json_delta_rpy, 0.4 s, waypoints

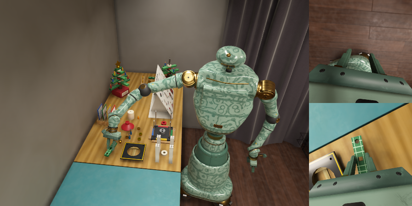R 446 -683 831, 43 -1 -90, -4 -100 -1, 28. L 24 339 496, -5 19 -98, 100 2 -4, 54. Base. Camera 1409 -79 1954, -79 -24 -56, -29 96 0

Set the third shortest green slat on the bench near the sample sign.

{"right": {"position": {"x": 8.1, "y": 19.3, "z": 76.7}, "rotation": {"roll": -0.3, "pitch": -0.1, "yaw": 8.0}, "grip": 0.00}, "left": {"position": {"x": 0.1, "y": -0.1, "z": 0.0}}, "base": {"forward": -0.1, "left": 0.0, "turn_left": 0.0}}
